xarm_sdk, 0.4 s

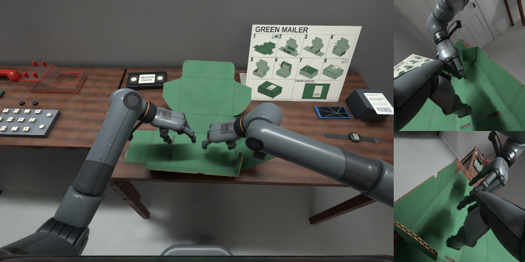R 479 -73 53, 21 1 -98, 12 99 3, 49, tips 17 2 123, 28 90 125, 6 44 75, -13 40 67. L 486 54 85, 1 -24 -97, -1 97 -24, 46, tips 17 -4 124, 27 -90 125, 6 -44 75, -13 -40 67. Base. Head 0 54. Camera 123 0 638, 58 0 -81, 0 -100 0
right.set_servo_cartesian([479.4, -72.9, 52.7, 178.0, 11.8, 172.7])
right.set_gripper_position(430)
right.move_thumb(16.8, 1.8, 123.4)
right.move_index(27.5, 90.0, 124.8)
right.move_middle(5.6, 43.8, 75.0)
right.move_ring(-13.1, 40.0, 66.8)
left.set_servo_cartesian([486.0, 53.8, 84.5, -166.3, 0.5, -179.1])
left.set_gripper_position(411)
left.move_thumb(16.6, -4.0, 124.0)
left.move_index(27.5, -89.8, 125.2)
left.move_middle(5.6, -43.9, 75.1)
left.move_ring(-13.1, -39.8, 66.8)
base.move(0.0, 0.0, 0.0)
head.move(0.0, 54.4)

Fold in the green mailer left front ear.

right.set_servo_cartesian([479.9, -66.8, 10.1, 177.9, 12.0, 172.7])
right.set_gripper_position(437)
right.move_thumb(17.3, 1.3, 123.3)
right.move_index(27.3, 90.3, 124.7)
right.move_middle(5.6, 43.8, 75.3)
right.move_ring(-13.1, 39.9, 67.2)
left.set_servo_cartesian([426.9, 99.7, 120.4, -155.1, 0.4, -176.0])
left.set_gripper_position(428)
left.move_thumb(16.6, -2.0, 124.0)
left.move_index(27.4, -90.1, 125.2)
left.move_middle(5.6, -43.9, 75.2)
left.move_ring(-13.2, -39.8, 66.9)
base.move(0.1, 0.0, 0.0)
head.move(-0.1, 54.4)
